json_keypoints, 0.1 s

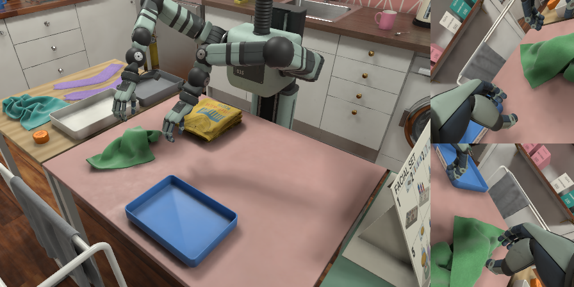R 574 -205 924, 6 2 -100, 96 29 6, 40, tips 13 13 104, 18 66 105, 3 66 105, -10 67 102. L 545 -7 911, 5 0 -100, -99 9 -5, 35, tips 13 -17 104, 17 -64 105, 3 -65 105, -10 -66 102. Base. Camera 1161 662 1534, -63 -51 -59, -63 78 0
{"right": {"points": [566.9, -206.6, 1043.8, 545.2, -213.1, 922.1, 602.8, -195.9, 925.9], "thumb": [12.6, 13.3, 104.3], "index": [17.9, 65.9, 105.2], "middle": [3.2, 66.3, 105.3], "ring": [-10.5, 67.1, 102.4]}, "left": {"points": [538.8, -6.9, 1030.9, 517.2, -4.5, 909.7, 572.3, -9.7, 912.4], "thumb": [12.9, -16.6, 104.3], "index": [17.4, -63.8, 105.1], "middle": [3.2, -65.4, 105.0], "ring": [-10.3, -65.9, 102.4]}, "base": [0.0, 0.0, 0.000]}

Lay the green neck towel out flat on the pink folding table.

{"right": {"points": [595.9, -211.5, 1042.0, 576.0, -217.1, 920.0, 633.3, -198.9, 924.7], "thumb": [12.3, 12.8, 104.3], "index": [17.9, 65.5, 105.2], "middle": [3.2, 66.1, 105.3], "ring": [-10.5, 66.9, 102.4]}, "left": {"points": [552.2, -26.0, 1021.7, 529.4, -26.2, 900.7, 585.2, -26.3, 903.0], "thumb": [12.9, -14.9, 104.3], "index": [17.4, -63.2, 104.9], "middle": [3.2, -63.4, 105.2], "ring": [-10.4, -64.5, 102.3]}, "base": [-0.1, 0.0, 0.000]}
